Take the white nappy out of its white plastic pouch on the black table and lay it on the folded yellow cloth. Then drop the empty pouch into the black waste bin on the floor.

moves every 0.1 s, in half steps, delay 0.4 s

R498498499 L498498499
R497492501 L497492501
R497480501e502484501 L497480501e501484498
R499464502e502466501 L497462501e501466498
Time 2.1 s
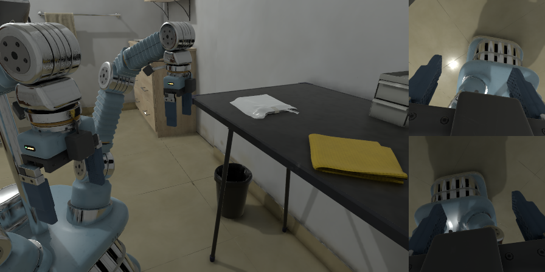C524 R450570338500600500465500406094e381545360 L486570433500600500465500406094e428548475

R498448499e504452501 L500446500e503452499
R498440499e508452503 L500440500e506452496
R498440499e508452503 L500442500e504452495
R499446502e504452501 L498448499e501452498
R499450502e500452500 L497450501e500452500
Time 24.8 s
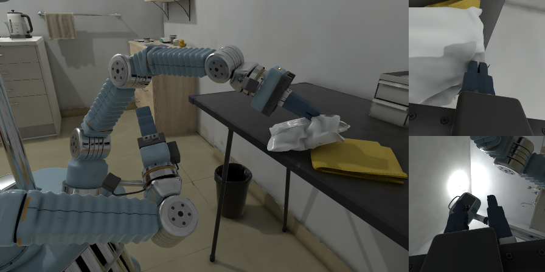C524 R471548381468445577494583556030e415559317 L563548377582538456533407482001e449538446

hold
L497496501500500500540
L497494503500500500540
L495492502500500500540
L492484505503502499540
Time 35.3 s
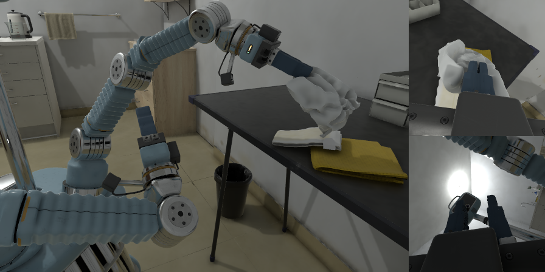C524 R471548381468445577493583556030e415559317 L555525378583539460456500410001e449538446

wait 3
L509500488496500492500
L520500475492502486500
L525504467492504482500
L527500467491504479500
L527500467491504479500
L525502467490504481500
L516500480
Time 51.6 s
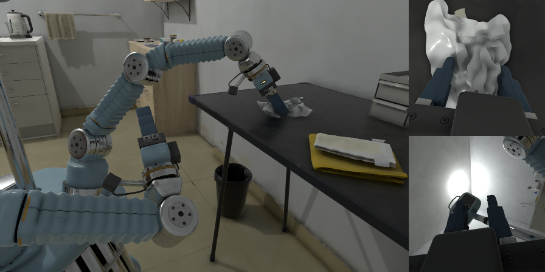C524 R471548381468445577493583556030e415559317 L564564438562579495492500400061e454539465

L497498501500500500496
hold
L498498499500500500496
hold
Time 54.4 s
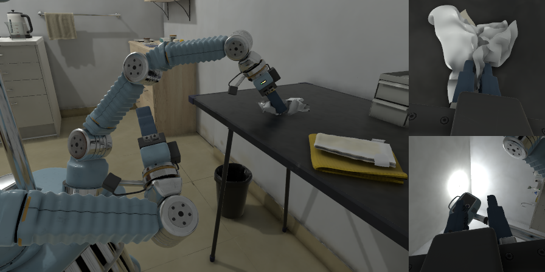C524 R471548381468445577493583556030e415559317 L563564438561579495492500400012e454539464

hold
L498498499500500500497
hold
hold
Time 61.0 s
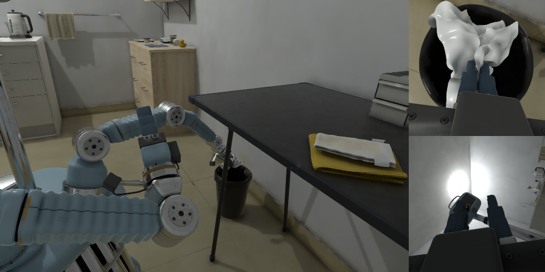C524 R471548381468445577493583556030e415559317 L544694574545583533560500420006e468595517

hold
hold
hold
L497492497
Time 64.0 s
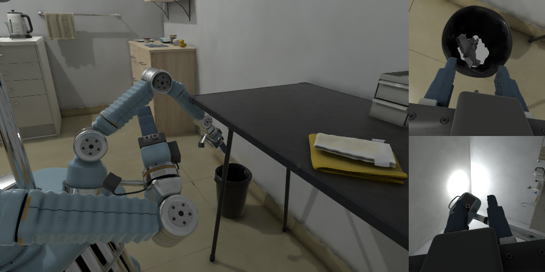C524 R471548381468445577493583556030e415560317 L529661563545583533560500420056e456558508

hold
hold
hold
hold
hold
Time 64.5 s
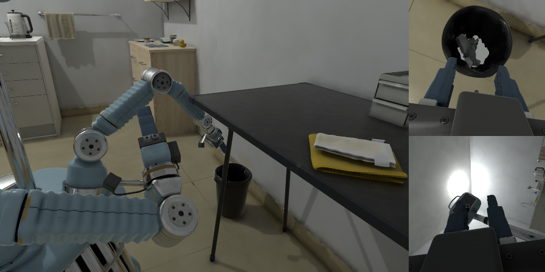C524 R471548381468445577493583556030e415560317 L529661563545583533560500420056e456558508

hold
hold
hold
hold
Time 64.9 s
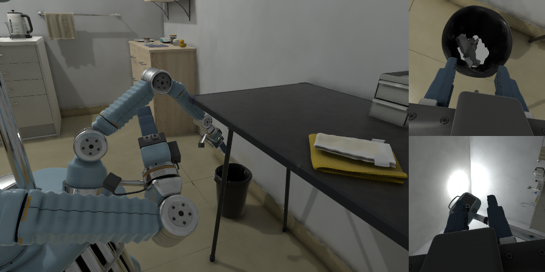C524 R471548381468445577493583556030e415560317 L529661563545583533560500420056e456558508

done
